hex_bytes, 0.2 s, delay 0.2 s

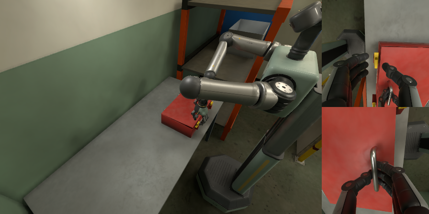R 304 854 894, -9 99 7, 81 11 -57, 0, tips 0 -9 144, 23 3 146, 0 4 146, -23 5 146. L 265 813 724, 0 100 1, -80 -1 60, 32, tips 0 25 145, 23 -24 146, 0 -24 147, -23 -24 147. Base. Camera 1016, -1 69 73, 100 1 0

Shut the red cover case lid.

7FE804824800800800FFF800800800800800800800800800800800800800800800800800800BF0800800800800800800800800800800800800800800800
